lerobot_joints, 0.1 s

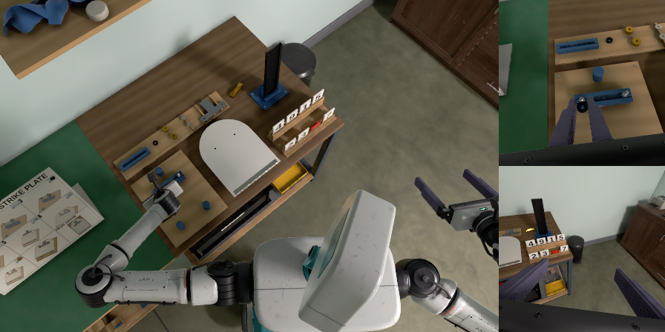R joints 97 128 -40 144 -59 69 19, 300 -354 439, 82 13 -56, 15 -99 -3, 128. L joints 31 96 -57 126 -137 61 88, 397 503 91, 42 33 -85, 62 -78 0, 21. Torso joints 331. Base. Camera -6 170 1388, 35 0 -94, -3 -100 -1
{"right_j1.pos": 96.5, "right_j2.pos": 128.2, "right_j3.pos": -40.1, "right_j4.pos": 143.7, "right_j5.pos": -59.4, "right_j6.pos": 69.2, "right_j7.pos": 18.7, "right_grip.pos": 100, "left_j1.pos": 30.8, "left_j2.pos": 96.1, "left_j3.pos": -56.6, "left_j4.pos": 125.5, "left_j5.pos": -136.7, "left_j6.pos": 60.6, "left_j7.pos": 88.4, "left_grip.pos": 16, "t1.pos": 330.8, "forward.pos": 0.0, "left.pos": 0.0, "turn_left.pos": 0.0}

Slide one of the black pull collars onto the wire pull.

{"right_j1.pos": 96.5, "right_j2.pos": 128.2, "right_j3.pos": -40.1, "right_j4.pos": 143.7, "right_j5.pos": -59.4, "right_j6.pos": 69.2, "right_j7.pos": 18.7, "right_grip.pos": 100, "left_j1.pos": 31.0, "left_j2.pos": 94.5, "left_j3.pos": -55.9, "left_j4.pos": 122.0, "left_j5.pos": -135.6, "left_j6.pos": 59.9, "left_j7.pos": 85.7, "left_grip.pos": 12, "t1.pos": 330.8, "forward.pos": 0.0, "left.pos": 0.0, "turn_left.pos": 0.0}
